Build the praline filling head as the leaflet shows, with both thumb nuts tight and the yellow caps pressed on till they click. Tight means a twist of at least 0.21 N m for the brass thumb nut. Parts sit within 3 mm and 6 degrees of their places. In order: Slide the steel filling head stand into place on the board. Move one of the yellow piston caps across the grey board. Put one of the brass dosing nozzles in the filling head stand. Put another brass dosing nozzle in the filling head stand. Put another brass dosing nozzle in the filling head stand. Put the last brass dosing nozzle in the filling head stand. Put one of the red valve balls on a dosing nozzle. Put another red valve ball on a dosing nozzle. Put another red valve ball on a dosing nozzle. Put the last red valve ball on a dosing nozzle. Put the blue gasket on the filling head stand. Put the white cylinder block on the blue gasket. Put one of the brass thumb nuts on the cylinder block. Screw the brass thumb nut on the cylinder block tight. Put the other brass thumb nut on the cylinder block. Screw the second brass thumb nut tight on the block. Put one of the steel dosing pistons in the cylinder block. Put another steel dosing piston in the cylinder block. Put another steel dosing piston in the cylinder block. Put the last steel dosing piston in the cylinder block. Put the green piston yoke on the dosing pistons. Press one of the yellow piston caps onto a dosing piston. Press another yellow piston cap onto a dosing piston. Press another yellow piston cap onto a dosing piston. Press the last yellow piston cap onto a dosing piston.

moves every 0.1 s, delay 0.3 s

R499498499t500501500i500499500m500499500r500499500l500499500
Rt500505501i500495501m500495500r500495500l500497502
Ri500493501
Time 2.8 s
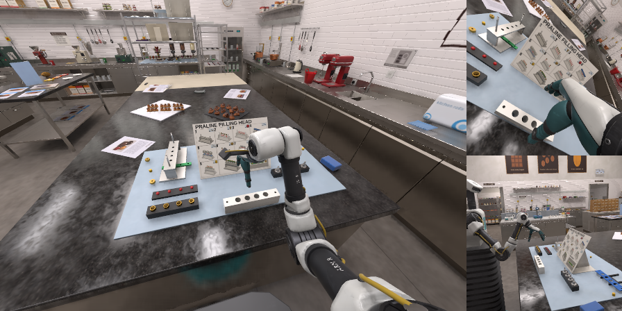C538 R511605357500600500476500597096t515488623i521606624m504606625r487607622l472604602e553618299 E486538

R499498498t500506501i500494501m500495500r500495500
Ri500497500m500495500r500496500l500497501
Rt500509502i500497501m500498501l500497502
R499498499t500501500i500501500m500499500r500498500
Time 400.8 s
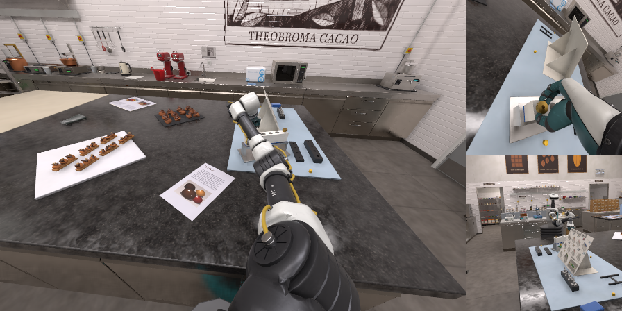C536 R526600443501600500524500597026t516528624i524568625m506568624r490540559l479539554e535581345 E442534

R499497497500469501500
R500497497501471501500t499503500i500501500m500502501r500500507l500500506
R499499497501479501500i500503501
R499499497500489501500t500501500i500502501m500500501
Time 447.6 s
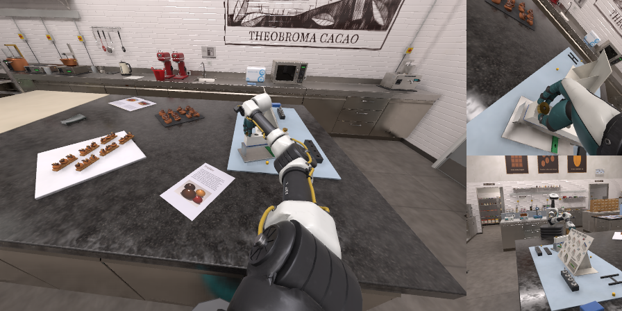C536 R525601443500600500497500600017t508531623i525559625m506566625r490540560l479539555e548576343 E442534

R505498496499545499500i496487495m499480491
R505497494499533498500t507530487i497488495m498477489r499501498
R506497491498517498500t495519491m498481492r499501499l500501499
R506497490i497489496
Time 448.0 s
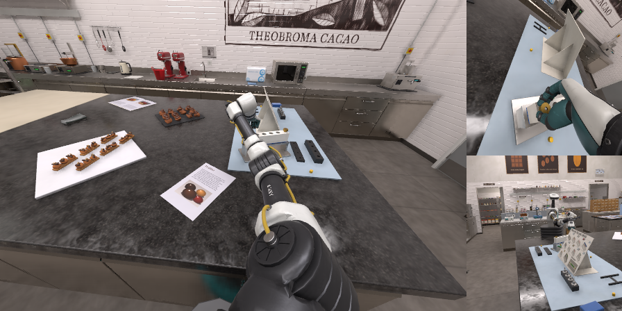C536 R525601443498600502555500584003t524542621i523553623m507566626r491540558l479540552e526580345 E442534

Rr500501499l500501499
Ri497488495r500501499
Rt496515493i498488495m500482493
Rt494505497i499496497m500488495r500500502l500499501
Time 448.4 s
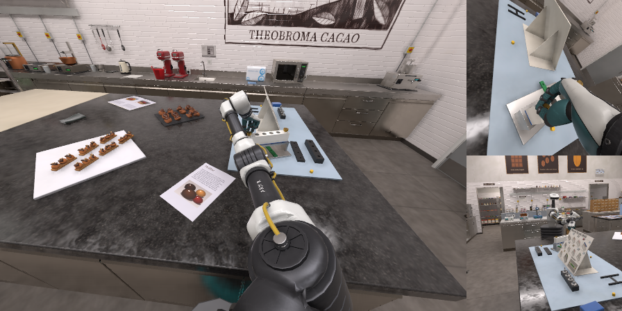C536 R525600443500600501566500575000t525545620i523555624m506566626r490541557l478541551e518577345 E442534

Rt491489503i500508500m500498498r500499504l501498505
R506498491499500500500t490478504i501515501m499505499r500498508l501497506
Rt489476504i501515501m499505499r500499506l501499506
R505499494500499500500t488482502i500511501m499504500r500500504l500500504
Rt495493501i500504500m500502500r500500502
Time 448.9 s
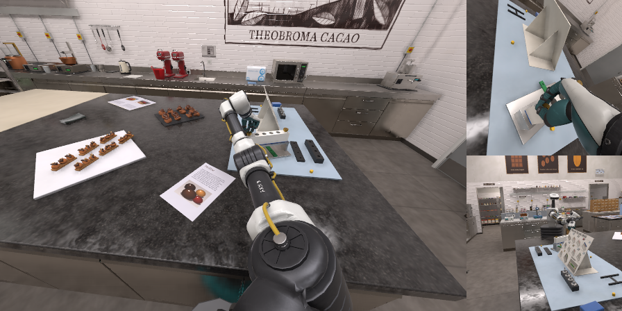C536 R525600442500600501566500575009t525540621i523560624m507568626r490541559l479540554e519577345 E442534

R498501499500498500500t499500500i500499500m500500501r500500502
R498500499500496500500t502504500m500499500
R500498498500486500500
R501497497500475500500
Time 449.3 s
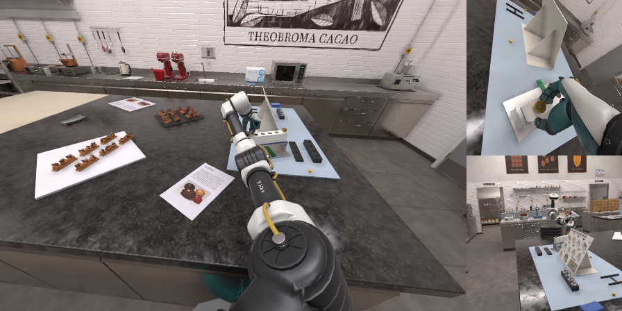C536 R526600443500600501566500576039t513518625i524573625m506572625r490540565l479539559e518578347 E442534

R502497496500468500500
R502497497500470501500t500505500i500495500m500495500
R500497497500481501500
Rt500505500i500495500m500495500
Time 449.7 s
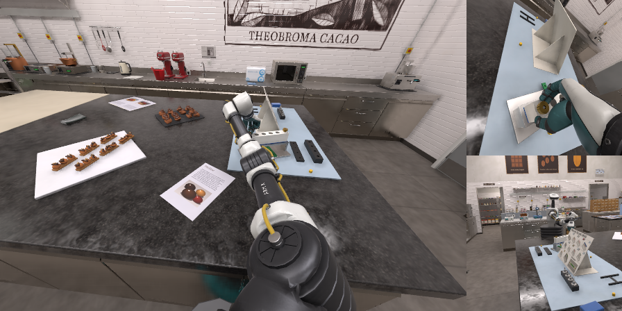C536 R526600443501600500546499589034t515522624i524571625m506571625r490540566l479539559e531581345 E442534

Rt500505500i500499500m500495500
R499498498500501500500t500504500m501500500
Rt500504500m500501500
R500499497500503500500t501506498i499495499m500495498r500500499
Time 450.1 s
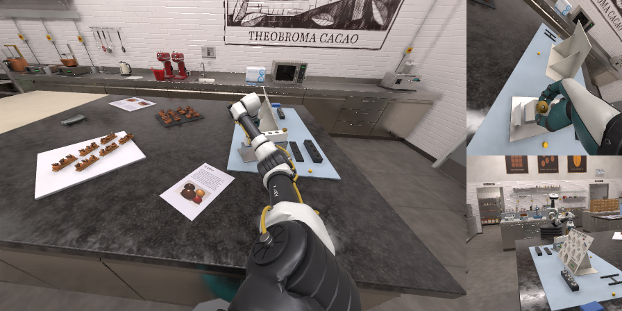C536 R525600443500600500526500597024t515528624i524567626m506567626r490540566l479539559e538580344 E442534

R500499497500510500500t502517494i498489497m499488496r500500497l500500498
R500498498500518500500t503524491i498486496m499485494l501500497
R500498498500521500500t503520493i498488497m500487495r500500497
R501498497500522500500t505523492i498488497m500486495r500500497l501501497
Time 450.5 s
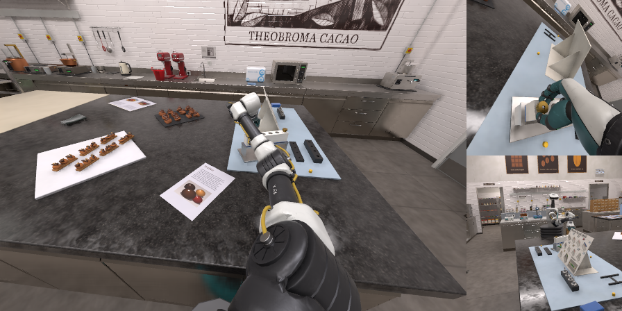C536 R525600443500600500529500596021t515530624i524567626m506567626r490540566l479539559e535581345 E442534

R501498496500522500500t508526490i498488496m500485494r500500497
R501498496500520500500t509528489i498487496m499484493r500500497l500500498
R500498496500513499500t510527489r500501497l500500498
R500498497t511527489i497487495l500500498
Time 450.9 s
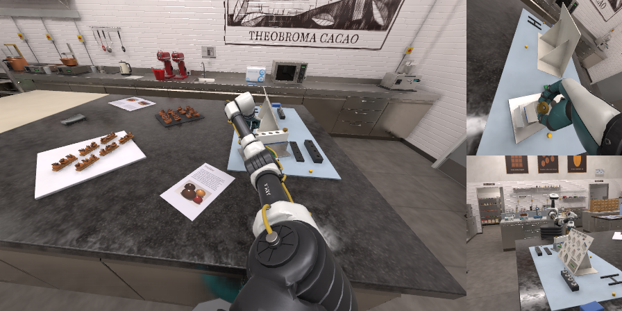C536 R526600443499600500555500584019t510531624i524564625m507566626r490540561l479540555e523579346 E442534

Ri496486495r500501498l500501498
hold
Rt513527489r500501498l500501499
R500498497501503501500
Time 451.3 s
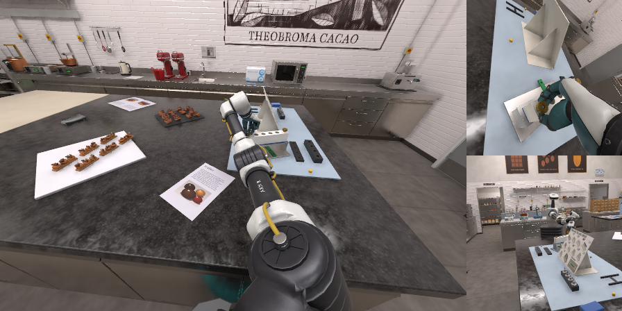C536 R525600443500600500567500575018t510532623i525564625m507565625r490541558l479540553e518577347 E442534

R500498497501506501500
R500498497500509500500t514527489r499501499l500501499
R500498497500509500500
R500498497500507500500
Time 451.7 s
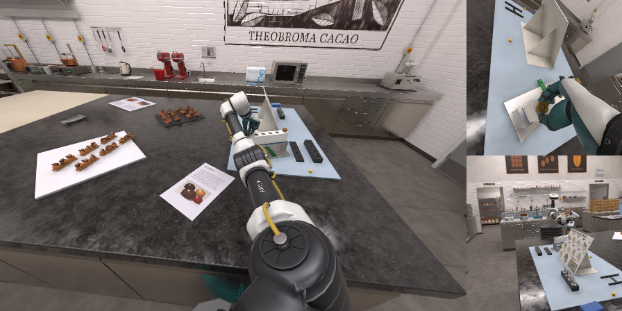C536 R525600443500600501569500573018t510532623i525565625m507565625r490542556l478541551e517577347 E442534

R500498497500504500500
hold
hold
Rt509527489i497487495
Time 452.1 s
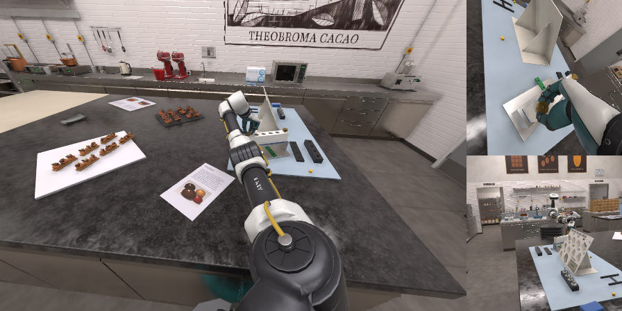C536 R526600443500600500575500566019t515531624i524564625m507565625r490543556l478542551e513573347 E442534

Rt505513496i499494498m499493497
Rt500499500i500501500m500501500
Rt500498500i500502500m500502500
Rt500496500i500504500m501504500
R501498496t501491500i500508500m500507500r500499502l500499502
Ri499507500m500507500r500499504l500499503
Rt500496500i499503500m500502500r501497505l501498506
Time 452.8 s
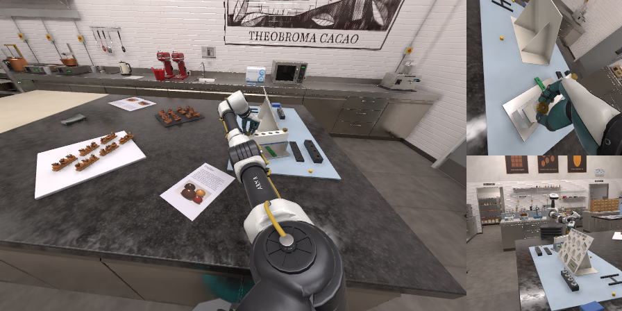C536 R525600443500600500575500566024t514529624i525567625m506568625r490543556l478542551e513573347 E442534

Rm500499500r500499506l501499504
Ri500499500l500500502
Rr500501503l500500502
Rr500500502
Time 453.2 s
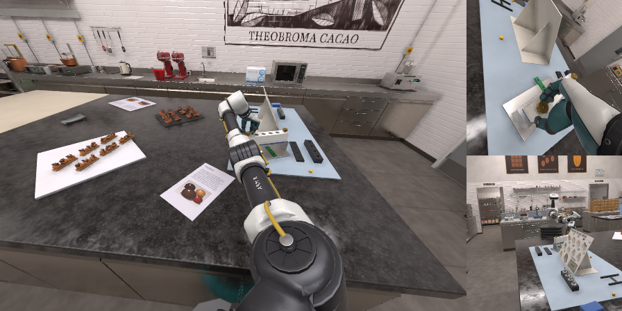C536 R525600443500600500575500566038t515521624i524573625m507574625r490540561l478540555e513573347 E442534

Rr500500502
Rl501500501
Rr500500501
hold
R501498497l500499501
hold
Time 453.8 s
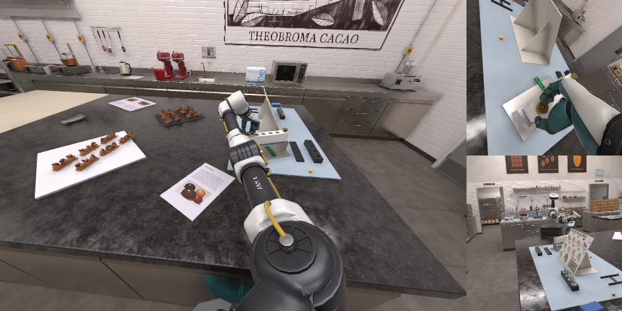C536 R526600443500600500575500566036t515521624i524573625m507572625r490540566l479539559e513573347 E442534

R501497497
R501497497
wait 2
R501491497t500504500i500496500m500496500
R501483497t501507499i500497500m500496499r500500499
R500472496t500503500i500497500m500497500r500500501
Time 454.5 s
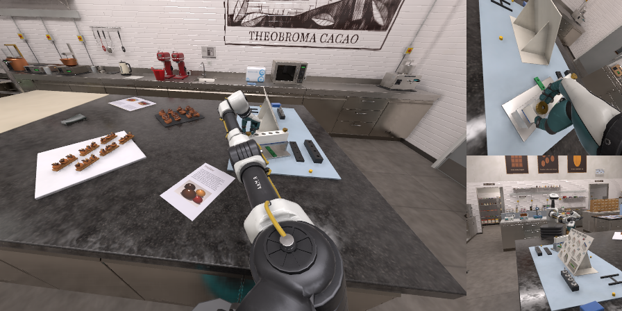C536 R526600443500600500575500566036t515521624i524573625m507572625r490540566l478539559e513572347 E442534

R500466495t501508499i499496500m500496499r500500499l500500499
R500463496t500498500i500501500m500501500r500500501l501500500
R501466496t500508498i500496499m500496499r500500499l501500499
R501472496t499496501i500501500m500501501r500500501l500500501
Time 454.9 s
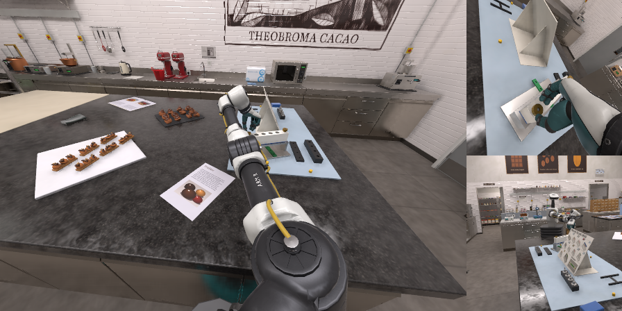C536 R526593443500600500575500566028t515526624i524569625m507568625r490540566l478539559e511568348 E442534

R501478496
R500487496
hold
hold
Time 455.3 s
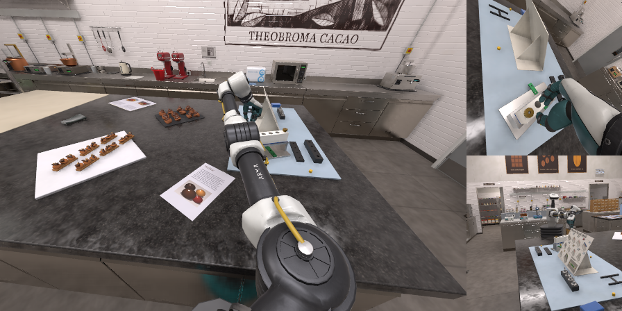C536 R526581443500600500575500566024t515529624i523567625m507567625r490540566l479539559e509556348 E442534

R501498496501501500500
R501498496
hold
hold
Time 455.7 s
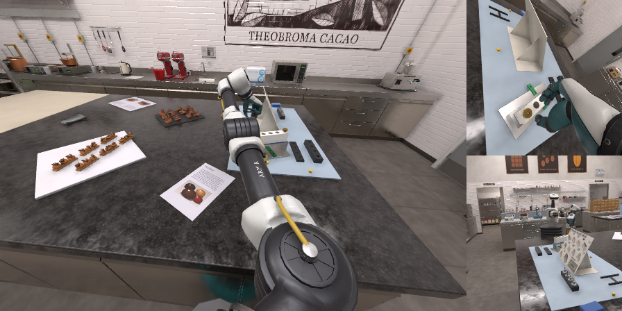C536 R526579443500600500576500565028t515525624i523569625m507568625r490540567l478539560e508553348 E442534

hold
hold
R501499495
hold
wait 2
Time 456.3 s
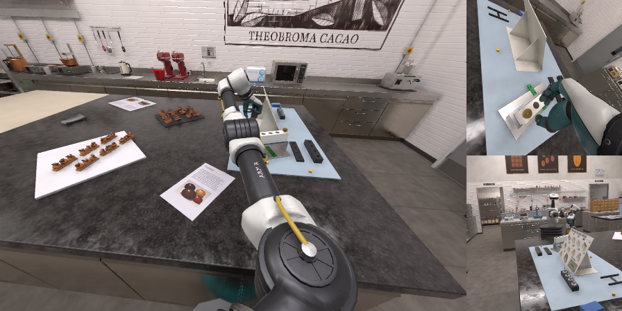C536 R526579443500600501576500565028t515525624i523569625m507568625r490540567l478539560e508554348 E442534

B499500500
B496499501
B491498502
R502498496500500500500 B485497504
B479496505
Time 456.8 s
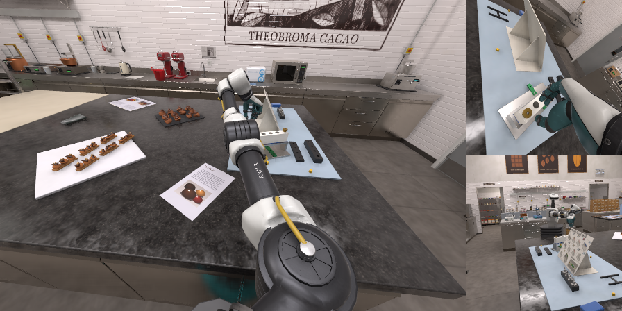C536 R526579442500600501576500565028t515525624i523569625m507568625r490540567l478539560e509555348 E442534

R502498495 B474495507
B470494508
B465493509
B461491510
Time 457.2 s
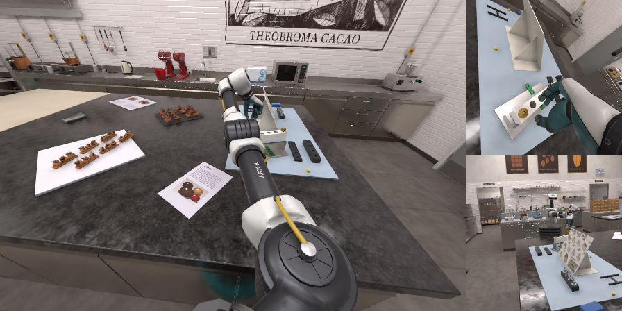C536 R527579442500600500576500565028t515525624i523569625m507568625r490540567l478539560e508554348 E442534

B456490511
B453490512
B449490513
B445489514
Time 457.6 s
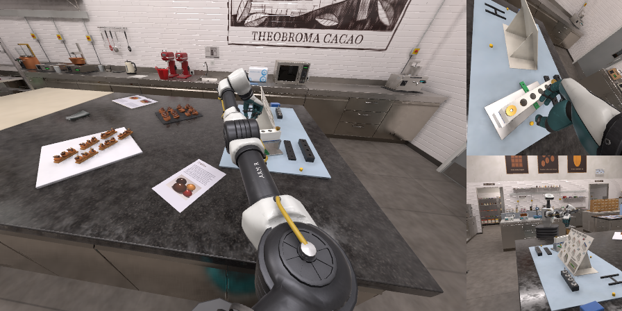C536 R526579443500600501576500565028t515525624i523569625m507568625r490540567l478539560e509554348 E442534

B441487515
R502498495 B440487515
B437486516
B434486517
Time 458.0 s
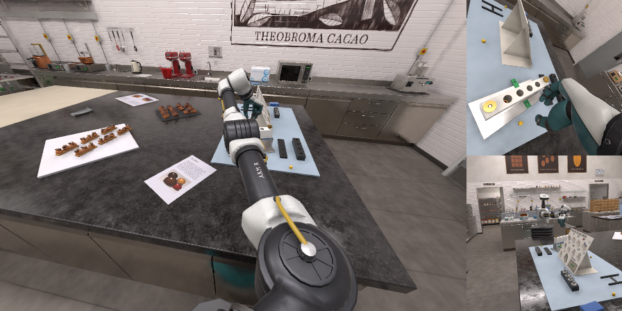C536 R526579442500600501576500565028t515525624i523569625m507568625r490540567l478539560e507554349 E442534

B433486517
B431486517
B431485518
B430484518
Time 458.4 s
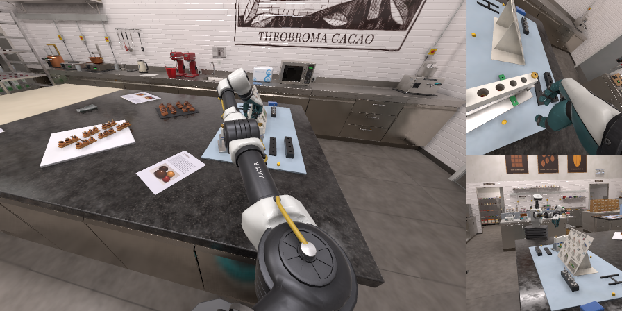C536 R526579442500600500576500565028t515525624i523569625m507568625r490540567l478539560e506554349 E442534

B431485518
B430485518
B431485518
B433485517
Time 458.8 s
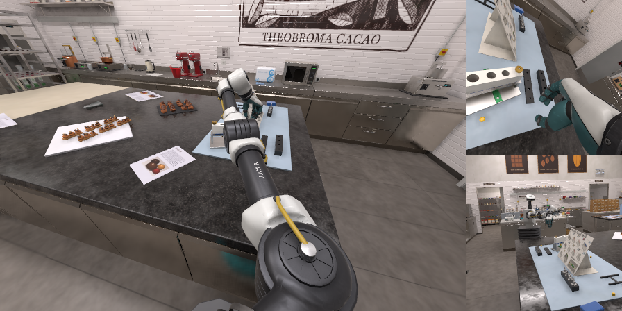C536 R526579443500600501576500565028t515525624i523569625m507568625r490540567l478539560e508554348 E442534

B433486517
B436487516
B437487516
B441487515
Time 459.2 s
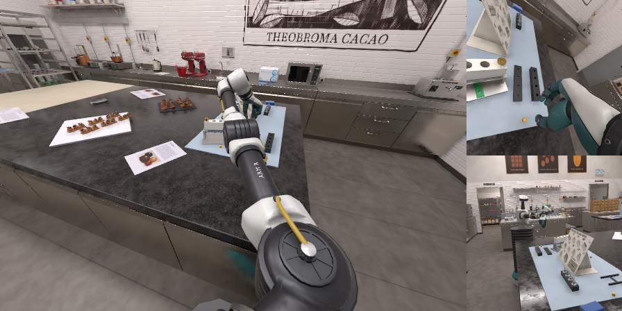C536 R526579443500600501576500565028t515525624i523569625m507568625r490540567l478539560e507554348 E442534

B444488514
B447488514
B450489513
B454490512
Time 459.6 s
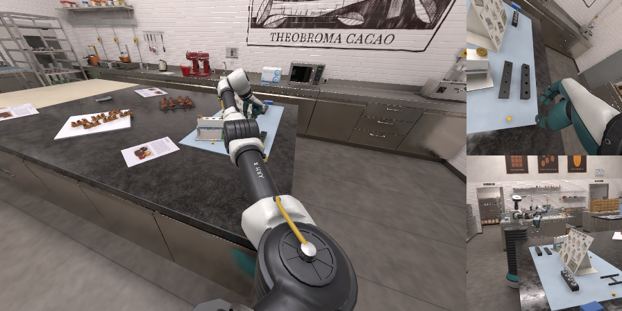C536 R526579443500600501576500565028t515525624i523569625m507568625r490540567l478539560e505554349 E442534

B458492510
B463493510
B468493508
B472494507
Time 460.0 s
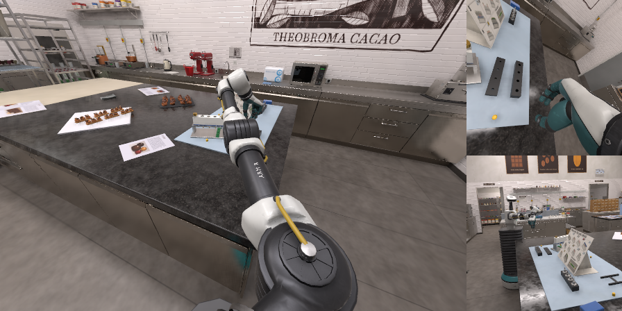C536 R526579443500600501576500565028t515525624i523569625m507568625r490540567l478539560e507554348 E442534

B477495506
B482497505
B488497503
B493499502
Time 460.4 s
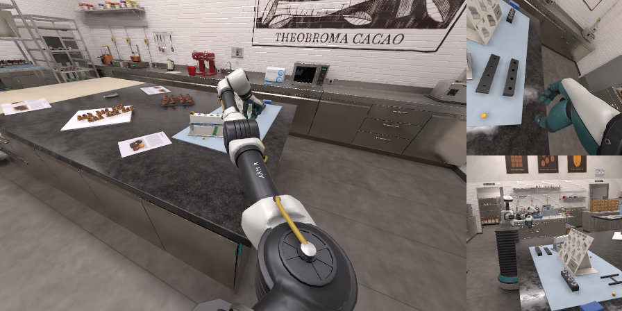C536 R526579443500600501576500565028t515525624i523569625m507568625r490540567l478539560e507554348 E442534

B497499501
B497498501
B495494502
B492490503
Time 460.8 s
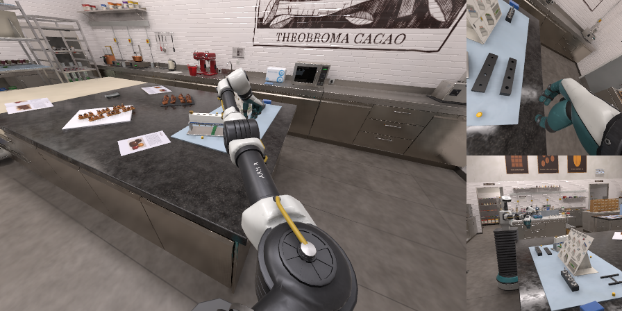C536 R526579443500600501576500565028t515525624i523569625m507568625r490540567l478539560e507554348 E442534

B488487504
B485484505
B482480507
B479477508
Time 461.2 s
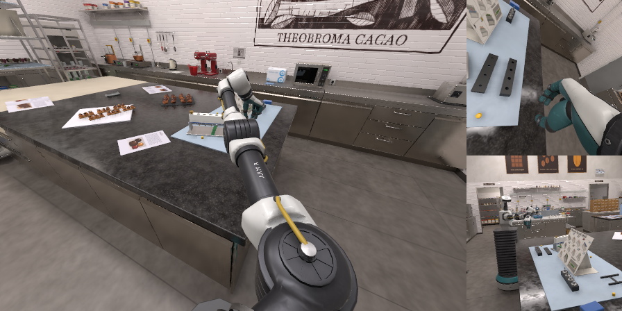C536 R526579443500600501576500565028t515525624i523569625m507568625r490540567l478539560e508554348 E442534

B476475508
B475473509
B473470510
B471468510
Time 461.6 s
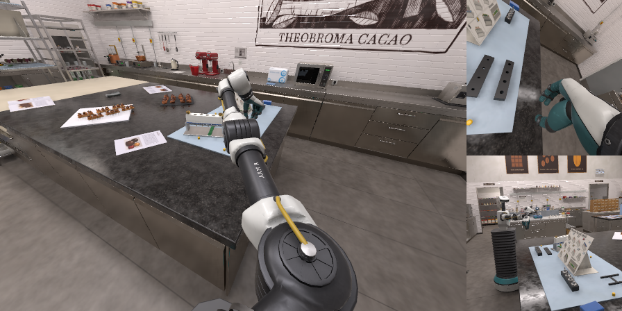C536 R526579443500600500576500565028t515525624i523569625m507568625r490540567l478539560e509554348 E442534

B470467510
B469466511
B469466512
B469466511
